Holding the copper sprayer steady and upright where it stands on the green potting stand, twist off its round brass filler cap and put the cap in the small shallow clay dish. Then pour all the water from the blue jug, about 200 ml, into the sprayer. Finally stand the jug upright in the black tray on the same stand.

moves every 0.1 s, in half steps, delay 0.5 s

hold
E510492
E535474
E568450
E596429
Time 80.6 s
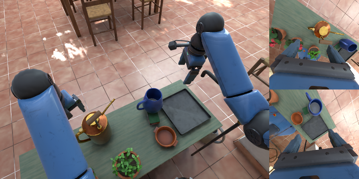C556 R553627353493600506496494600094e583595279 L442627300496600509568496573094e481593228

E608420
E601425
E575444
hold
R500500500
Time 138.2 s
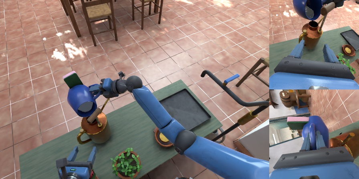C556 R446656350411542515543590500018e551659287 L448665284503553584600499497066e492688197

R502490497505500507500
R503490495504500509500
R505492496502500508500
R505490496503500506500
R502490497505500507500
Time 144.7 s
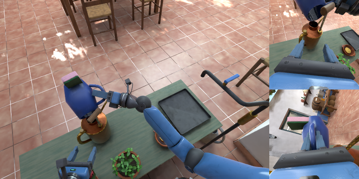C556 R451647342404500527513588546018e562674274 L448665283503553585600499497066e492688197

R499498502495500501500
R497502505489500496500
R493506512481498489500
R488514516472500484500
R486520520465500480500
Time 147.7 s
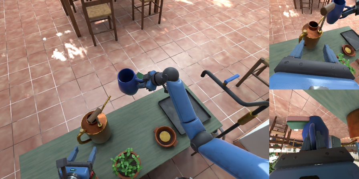C556 R508676373442574534465516408018e573670289 L448665284503553585600499497066e492688197

R604524455498526508500
R602522454499526506500
R602522454501526503500
R600520453502524501500
R588514458502520501500
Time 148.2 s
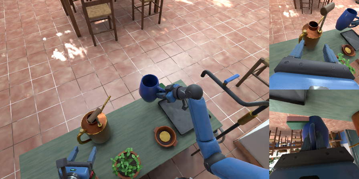C556 R534685364447572544439504421018e588683270 L448665284503553585600499497066e492688197

R572510467502518501500
R550506478503512502500
R529502486504506500500
hold
R501496498502500501500
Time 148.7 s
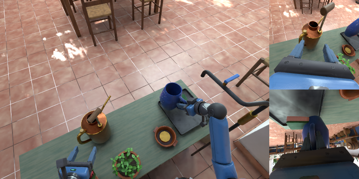C556 R565693350458572556419499441018e598689247 L448665284503553585600499497066e492688197

hold
R501496498504500500500
hold
hold
R500496500
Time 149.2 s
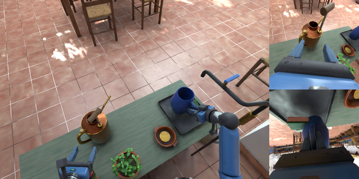C556 R577695344464572560414499450018e599689237 L448665283503553585600499497066e492688197

hold
hold
hold
hold
hold
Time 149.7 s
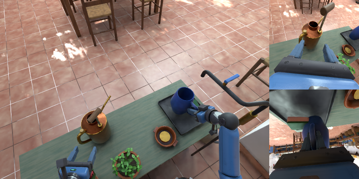C556 R577695344465572560414500450018e599689237 L448665283503553585600499497066e492688197

hold
R500500500
R501506498
R499516497
R500522500
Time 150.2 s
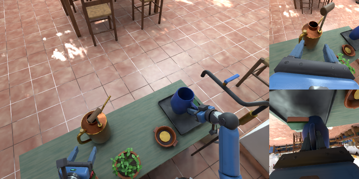C556 R577695344465572560414500450018e599689237 L448665283503553585600499497066e492688197

R501520498
R501514498
R499510497
R498506499
R500502500
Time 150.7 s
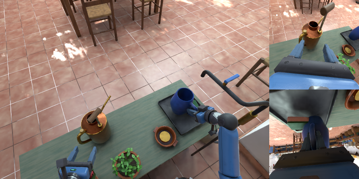C556 R577698344465572560414500450018e599689236 L448665284503553585600499497066e492688197

R500502500501500498528
hold
hold
hold
hold
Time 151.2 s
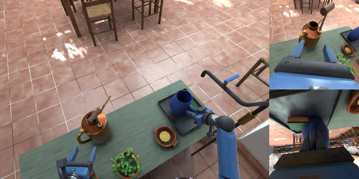C556 R577703344465571561414500450018e599689233 L448665283503553585600499497066e492688197

hold
R501500498
R503496495
R505490491
R509482484
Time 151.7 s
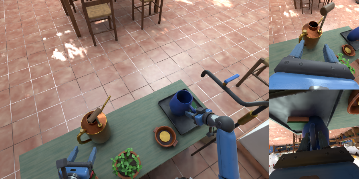C556 R577703344465571561414501449038e599689233 L448665283503553585600499497066e492688197

R515472478
R520462470
R522456462
R522456462
R521460468
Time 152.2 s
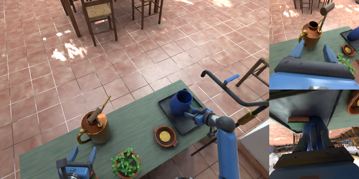C556 R578702343465571561414501450046e599689233 L448665283503553585600499497066e492688197

R515472478
R508484486
hold
hold
hold
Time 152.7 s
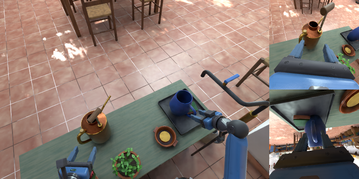C556 R582693335465571561414501450046e598689229 L448665283503553585600499497066e492688197

hold
hold
R502500501
hold
hold
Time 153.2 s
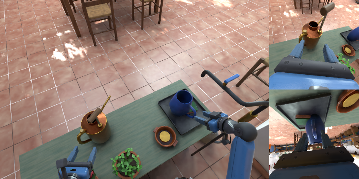C556 R585688330465571561414501450046e597689228 L448665283503553585600499497066e492688197

R499500502
hold
R500500500
hold
hold
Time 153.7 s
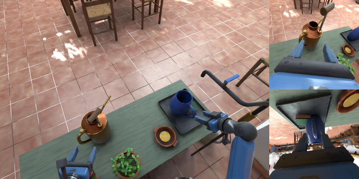C556 R585688331465571561414501450046e597689228 L448665283503553585600499497066e492688197

hold
hold
hold
hold
hold
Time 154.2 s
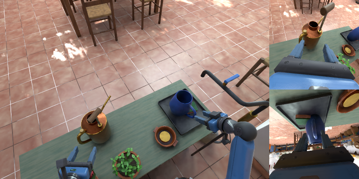C556 R585688331465571561414501450046e597689228 L448665283503553585600499497066e492688197

hold
hold
hold
hold
hold
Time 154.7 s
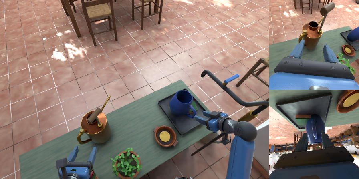C556 R585688331465571561414501450046e597689228 L448665283503553585600499497066e492688197

hold
hold
hold
hold
hold
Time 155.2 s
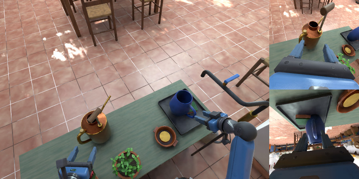C556 R585688331465571561414501450046e597689228 L448665283503553585600499497066e492688197

done
